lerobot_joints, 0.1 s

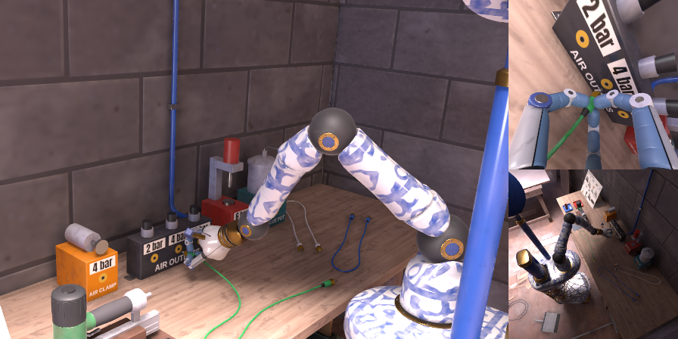R joints -42 44 -25 112 17 -24 71, 660 162 52, 81 2 -58, 31 -86 41, 11, tips 0 -15 132, 9 5 132, -13 8 133. Torso joints 535. Base. Camera -313 1124 693, 60 -75 -28, -77 -64 6
{"j1.pos": -41.6, "j2.pos": 44.4, "j3.pos": -24.6, "j4.pos": 112.4, "j5.pos": 17.1, "j6.pos": -24.4, "j7.pos": 71.1, "grip.pos": 8, "thumb_x.pos": 0.0, "thumb_y.pos": -14.9, "thumb_z.pos": 132.3, "index_x.pos": 8.9, "index_y.pos": 4.5, "index_z.pos": 132.0, "middle_x.pos": -13.3, "middle_y.pos": 8.4, "middle_z.pos": 132.8, "t1.pos": 534.9, "forward.pos": 0.0, "left.pos": 0.0, "turn_left.pos": 0.0}

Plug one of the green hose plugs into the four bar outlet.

{"j1.pos": -40.6, "j2.pos": 44.4, "j3.pos": -23.9, "j4.pos": 112.3, "j5.pos": 16.1, "j6.pos": -24.4, "j7.pos": 71.5, "grip.pos": 0, "thumb_x.pos": -1.0, "thumb_y.pos": -6.9, "thumb_z.pos": 126.3, "index_x.pos": 8.9, "index_y.pos": 5.5, "index_z.pos": 132.0, "middle_x.pos": -3.3, "middle_y.pos": -2.6, "middle_z.pos": 121.8, "t1.pos": 534.9, "forward.pos": -0.1, "left.pos": 0.1, "turn_left.pos": 0.0}
